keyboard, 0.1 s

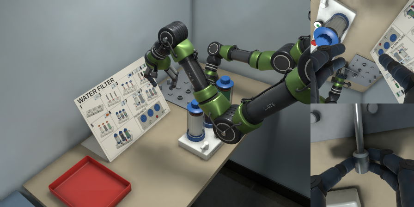R 230 952 1305, 11 99 -3, 69 -5 72, 15, tips 0 -17 143, 12 15 146, -12 15 146. L -12 649 980, 12 98 18, -95 6 29, 49, tips 0 34 146, 12 -33 146, -12 -32 147. Base. Camera 1774, -4 60 80, 100 6 0

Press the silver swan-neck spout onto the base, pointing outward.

R> r3 x14
